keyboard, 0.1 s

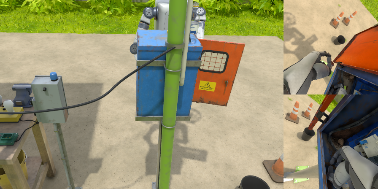R 198 1031 1341, -2 99 -12, 86 -4 -52, 0, tips 17 36 105, 19 55 106, 7 43 66, -9 40 59, -21 40 54. L 276 882 1484, 9 45 -89, -59 -69 -41, 0, tips 33 -78 94, 29 -110 121, 6 -40 64, -10 -37 59, -22 -38 55. Camera 2029, 2 57 82, 100 -3 0

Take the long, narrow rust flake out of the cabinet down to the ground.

R> middle 0 0 1
